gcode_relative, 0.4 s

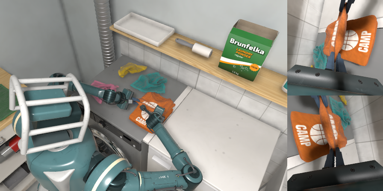R 551 -91 981, 69 31 -65, 68 0 73, 6. L 545 57 980, 70 -31 -64, -68 -1 -73, 7. Base. Camera -121 -483 1998, 53 39 -75, 60 -80 1

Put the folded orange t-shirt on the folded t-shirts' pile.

T1 G91 G1 X-28.0 Y-0.8 Z-27.3 A-0.2 B0.7 C0.0 S4.8
T2 G91 G1 X-28.3 Y-1.1 Z-27.0 A0.0 B1.0 C0.0 S4.8
